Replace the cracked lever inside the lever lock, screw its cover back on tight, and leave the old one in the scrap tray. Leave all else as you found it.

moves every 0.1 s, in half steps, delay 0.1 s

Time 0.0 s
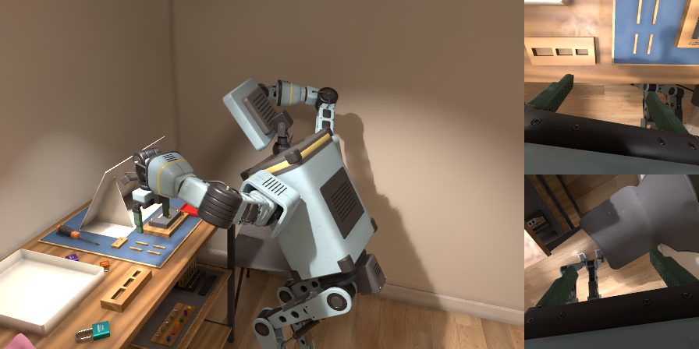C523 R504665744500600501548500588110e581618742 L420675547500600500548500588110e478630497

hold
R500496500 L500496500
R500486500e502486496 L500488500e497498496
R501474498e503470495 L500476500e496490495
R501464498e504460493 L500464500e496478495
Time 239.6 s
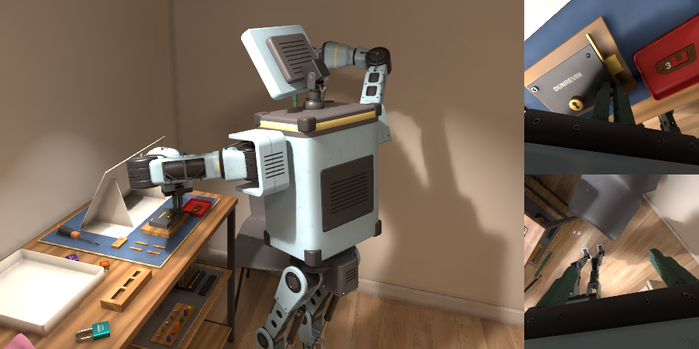C523 R555619725500600500578500562110e620565684 L424706623500600501591500541008e416631549

L497500496497528501500e499492502
hold
L497500496499500502500
hold
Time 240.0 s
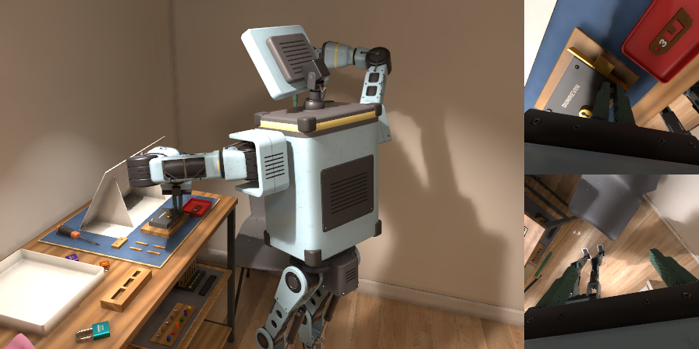C523 R555619725500600501578500562110e620564684 L424706623500600501599500513008e416630549

hold
L500500500500500500500
hold
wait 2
L500500500500500500510
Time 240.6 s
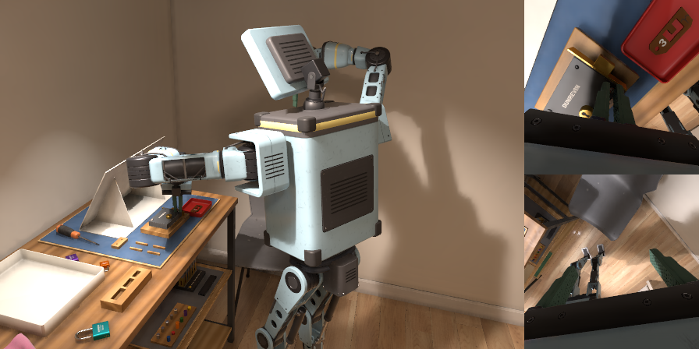C523 R555619725500600501578500562110e620565684 L424706623500600501599500512008e416630549

L500500500500500500508
hold
hold
L498500499500482500500
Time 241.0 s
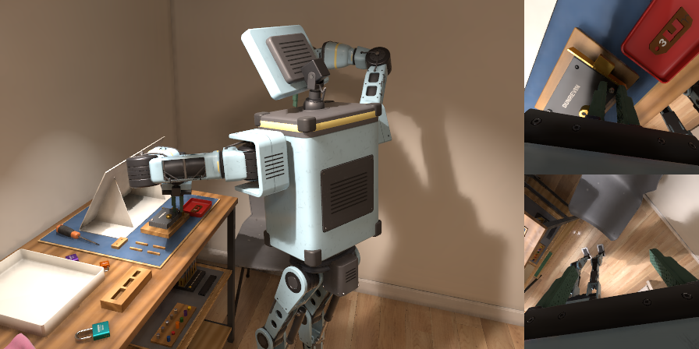C523 R555619725500600501578500562110e620565684 L424706622500600501599500512016e416630549

L497500496500442500500
L497500496500410500500
L499500497500398500500
L500500500501394498500
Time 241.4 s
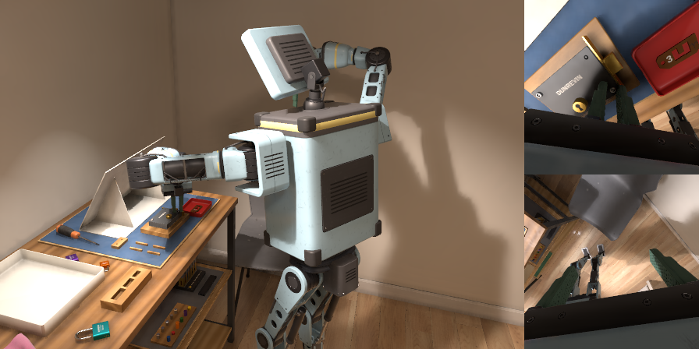C523 R555619725500600501578500562110e620565684 L424706622500600500587500549016e416631549

L502500501503394499500e500502500
L500500500503394499500
L500500500503394499500
L500502500501394498500
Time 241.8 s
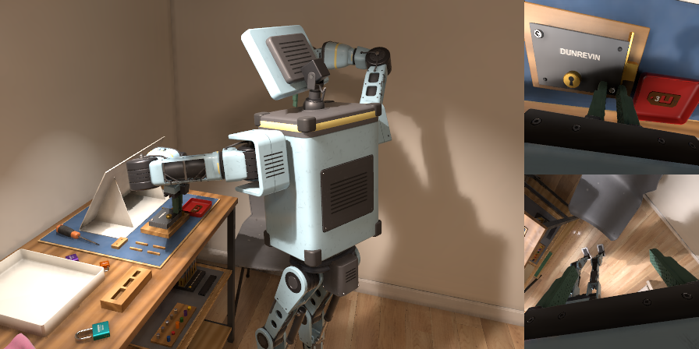C523 R555619725500600500578500562110e620565684 L424706622500600500525500597016e416632548

L500500500501394498500
L500500500503396499500e500502500
L500500500502406501500
L502500501500424500500
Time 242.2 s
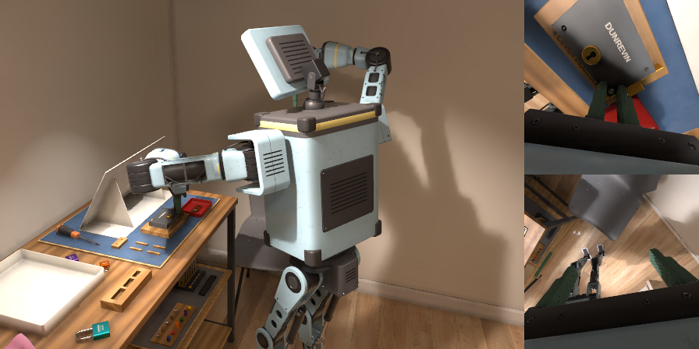C523 R555619725500600501578500562110e620565684 L424706622500600500447500585016e416633548

L502500501500458500500
hold
hold
L500500500500502500484
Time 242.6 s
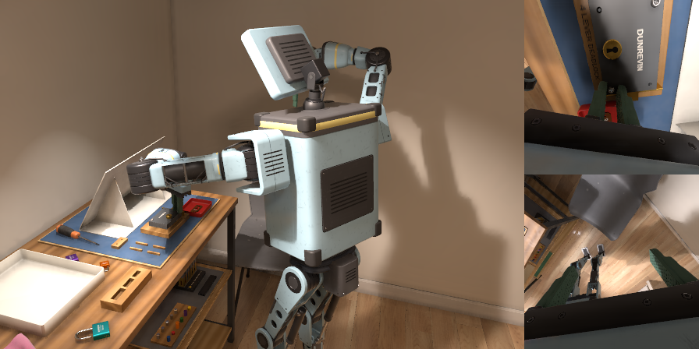C523 R555619725500600500578500562110e620565684 L424706622500600500421500561016e417634548

hold
hold
hold
L499500502500512500500
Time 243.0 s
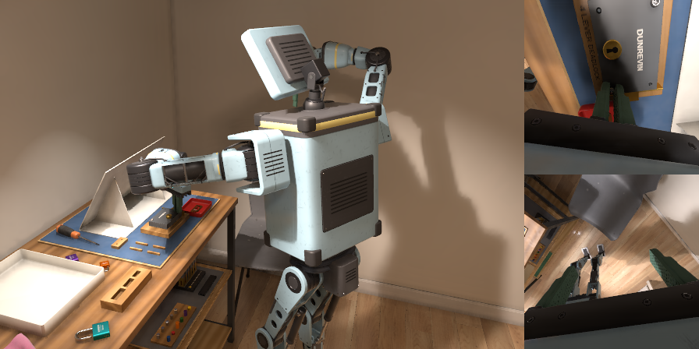C523 R555619725500600501578500562110e620565684 L424706622500600500421500561008e416634548

L499500502500554500500
L500500500500590500500
L500500500499604502500
L500500500497606501500e498488504
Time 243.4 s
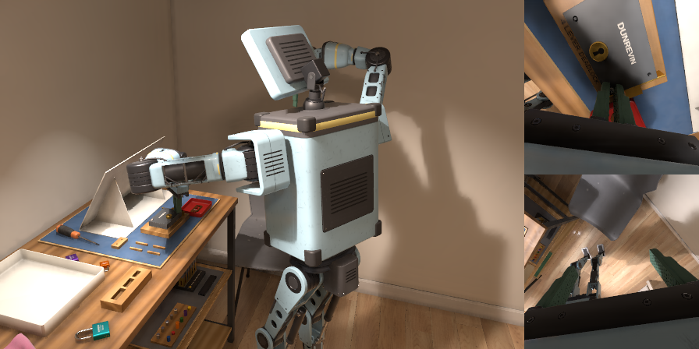C523 R555619725500600501578500562110e620565684 L424706622500600500449500586008e416634548

L500500500497608501500
L498500499497608501500
L499500497497606501500
L499500497497606501500
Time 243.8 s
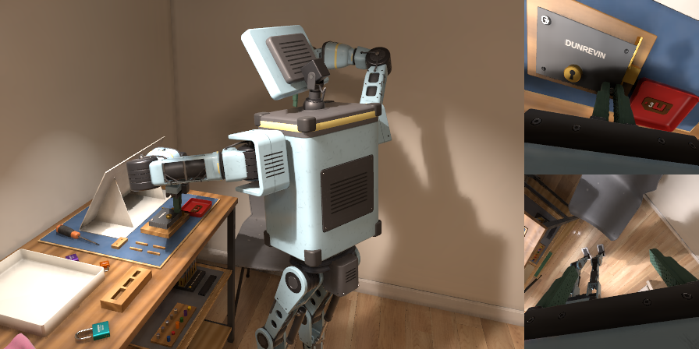C523 R555619725500600501578500562110e620565684 L424706622500600500528500596008e416632549

L499500497497606501500
L499500497497604501500
L499500497497594501500e499488502
L497500496497576501500
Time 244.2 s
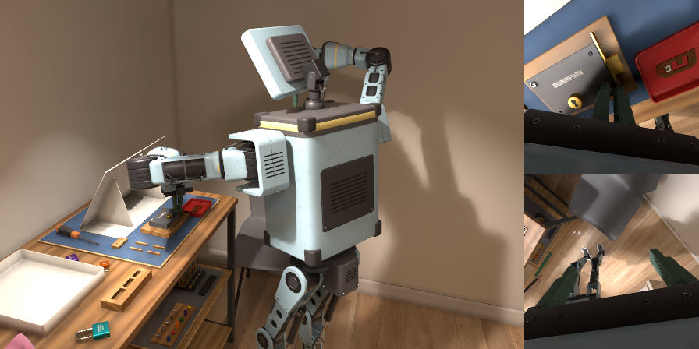C523 R555619725500600500578500562110e620565684 L424706622500600500589500546008e416631549

L496500498499542502500
hold
hold
L496500498500498500510
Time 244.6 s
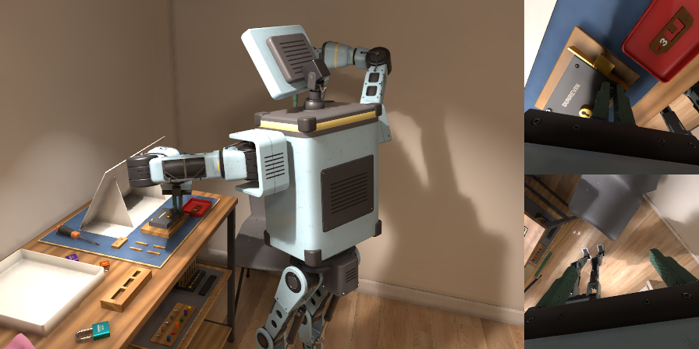C523 R555619725500600500578500562110e620564684 L424706622500600500599500512008e416630549

L496500498500498500509
hold
hold
hold
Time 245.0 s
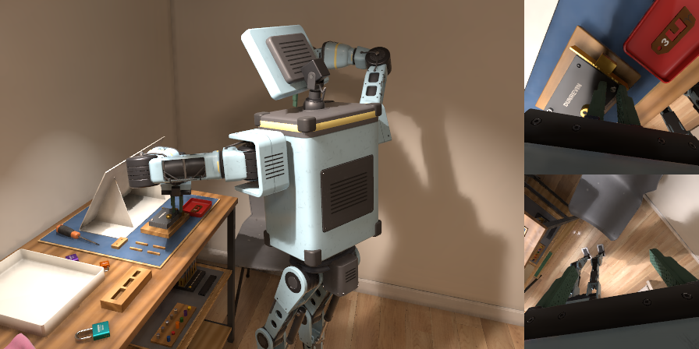C523 R554619725500600501578500562110e620564684 L424706622500600500599500513017e416630549

L500490500
L501478498500498500505
L498472490500484500500
L494476481500464500508
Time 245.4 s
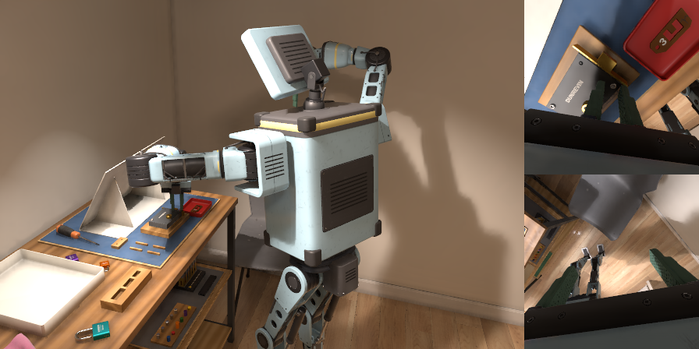C523 R555619725500600501578500562110e620564684 L424703622500600500599500515022e416629548

L491478469501440498500
L488474458501418498508
L484472452501408498500
L485472450501404498504
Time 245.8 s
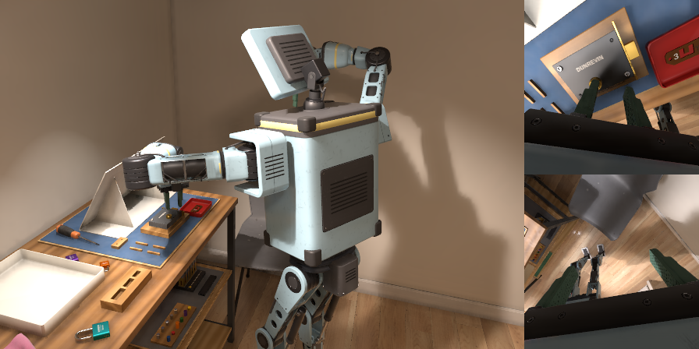C523 R555619725500600500578500562110e620565684 L422697614500600500579500562038e416627541

L484478447500404500500e506482445
L479484444500404500500
L475490440501404498500
L470496435501404498500
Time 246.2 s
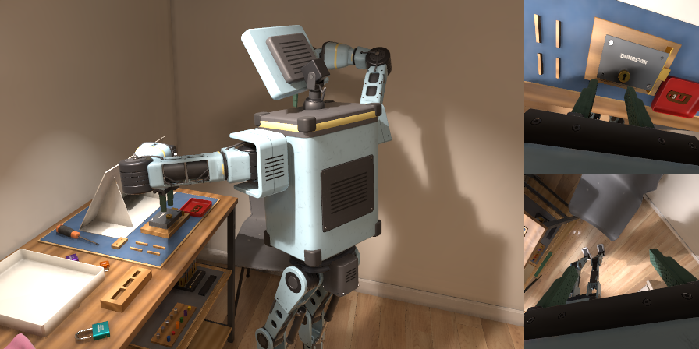C523 R555619725500600500578500562110e620565684 L418692602500600500517500599042e417624528

L468498434501404498500
L467498436501404498500
L468500434500404500500
L468498434500404500500
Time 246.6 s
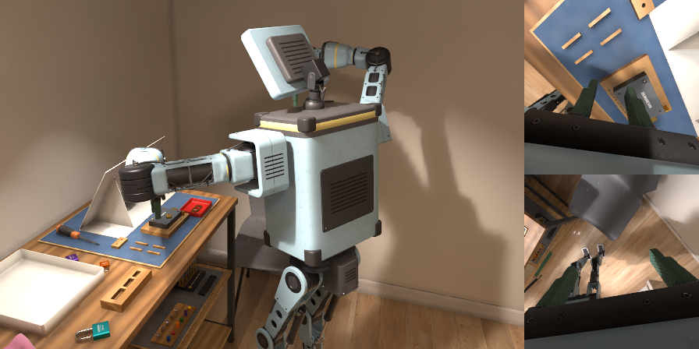C523 R555619725500600500578500562110e620565684 L411692587500600500446500584042e422623514

L467498436501404498500
L467500436501404498500
L462500438500404500500
L459498441500404500500
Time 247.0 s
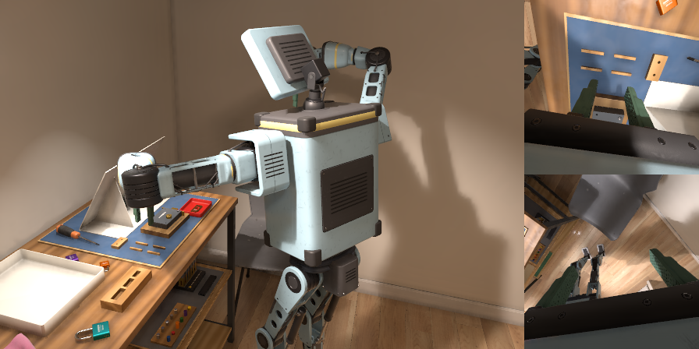C523 R555619725500600500578500562110e620565684 L403691572500600500403500525042e428621503

L453500447500404500500
L444500451500404500500
L437500456500406500500
L431500460500406500500
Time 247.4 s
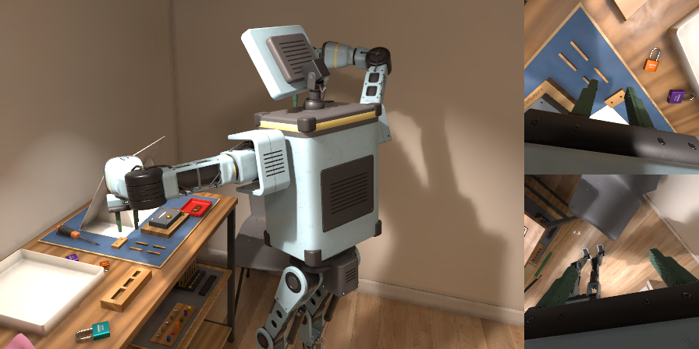C523 R555619725500600501578500562110e620565684 L392691560500600500412500453042e431619497

L429500464500408500500
L431500469500412500500
L442500477500430500500
L461500484500452500500
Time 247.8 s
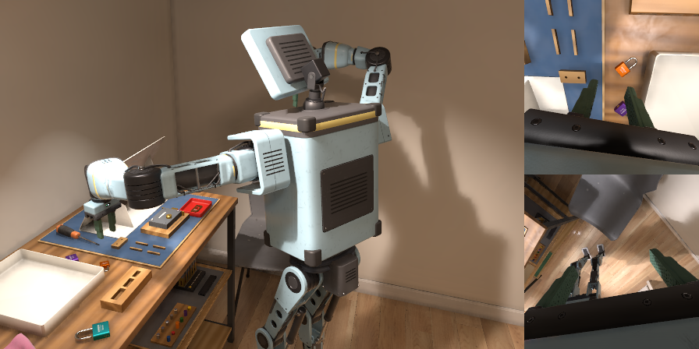C523 R555619725500600501578500562110e620565684 L377691553500600500461500408042e430620499

L478498491499474502500
hold
hold
L502500501500500500500
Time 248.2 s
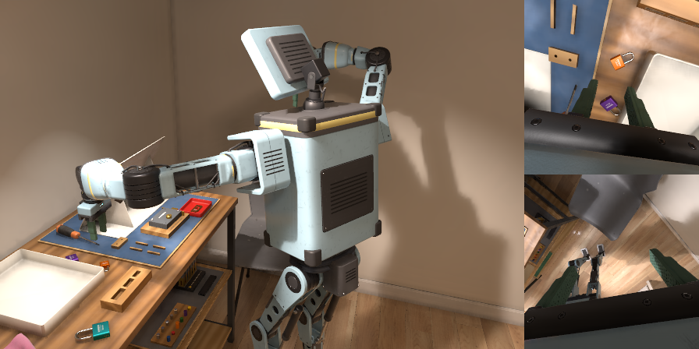C523 R555619725500600501578500562110e620565684 L373691551500600500477500403042e429620501

L500500500
hold
B500504496
B500511491
B500518486
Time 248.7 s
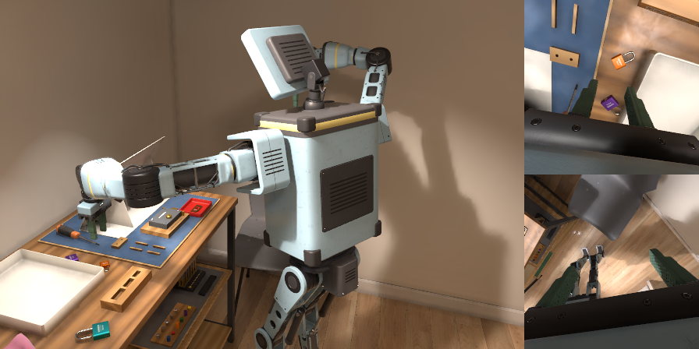C523 R555619725500600500579500561110e620565683 L372690552500600500477500403042e428620501

B500523481
L496504498 B501527477
B501531475
B501533473
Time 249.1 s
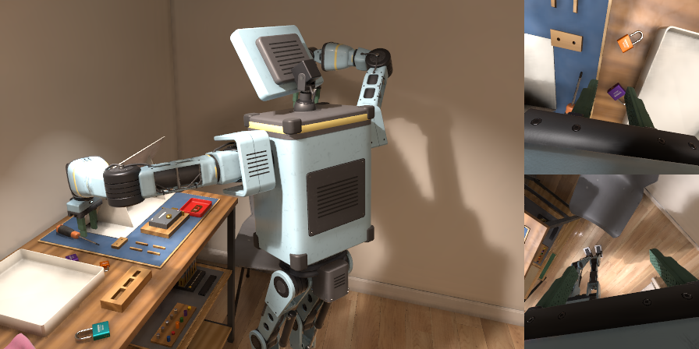C523 R555619717500600501583500556110e618565674 L362691556500600500471500404042e416620502

B501533472
B501533473
B501531474
B501528477
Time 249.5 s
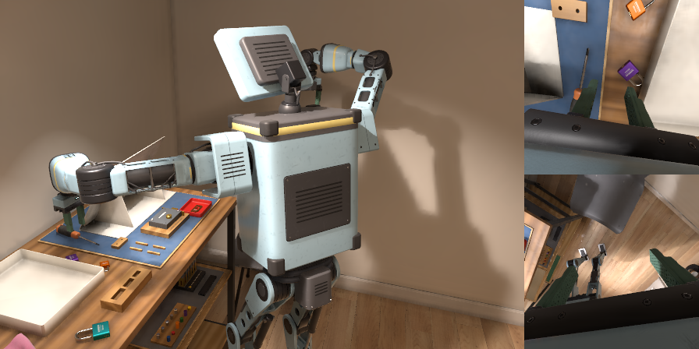C523 R554619708500600501587500549110e613565659 L348691564500600500463500407042e397620506

B501523480
B500518485
B500512490
B500506495
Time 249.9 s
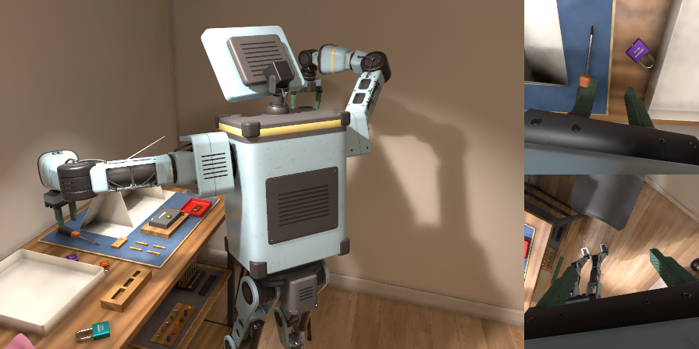C523 R553619702500600501590500544110e609565649 L339691570500600500458500409042e384620509

hold
hold
hold
hold
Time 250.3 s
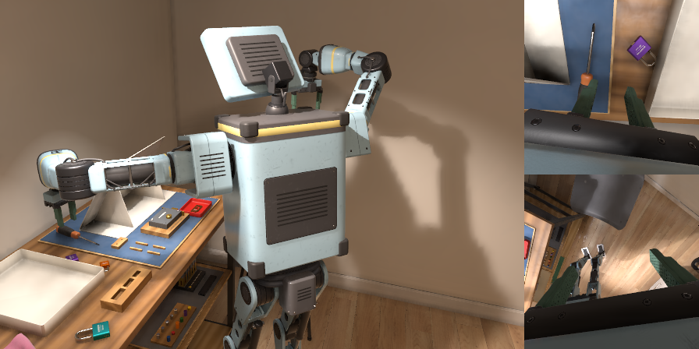C523 R554619702500600500590500544110e608565647 L339691570500600500457500410042e382620510

hold
L490512515
L480524535
L472534551
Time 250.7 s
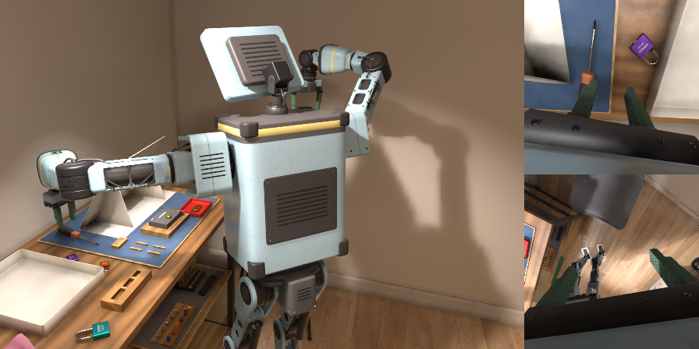C523 R553619701500600501590500544110e608565647 L337693572500600500457500410042e382621511

L465540556
L464542558
L466538557
L473530544
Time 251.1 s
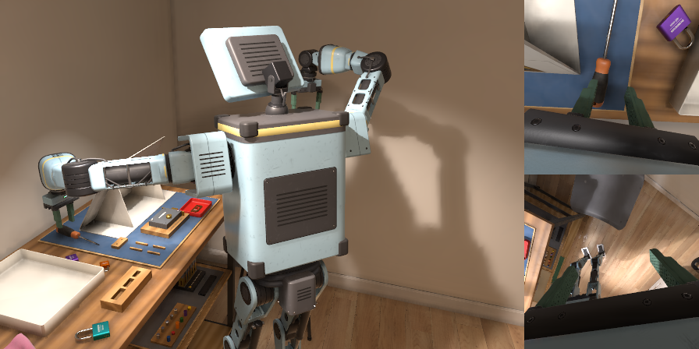C523 R553619701500600501590500544110e608565647 L330702585501600500457500410042e378627526

L480522530
L490512515
hold
hold
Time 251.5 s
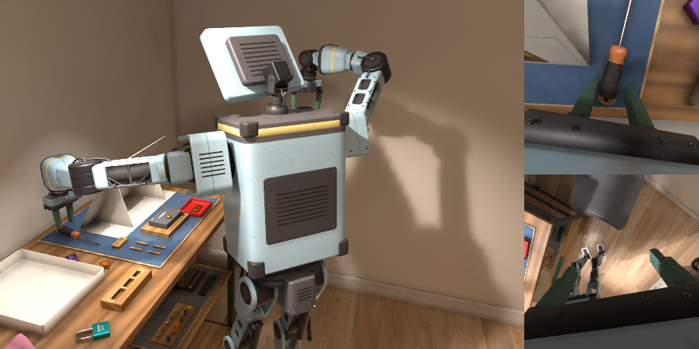C523 R553619701500600501590500544110e608565647 L327706590501600500457500410042e378631537

hold
L500516500499498502500
L502534501
L504538502
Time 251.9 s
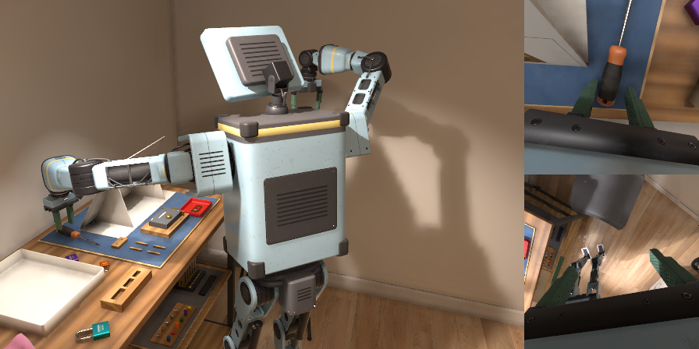C523 R553619701500600501590500544110e608565647 L327708590500600500458500409042e378631537

L502534501
L500530500
L500526500
L502514501
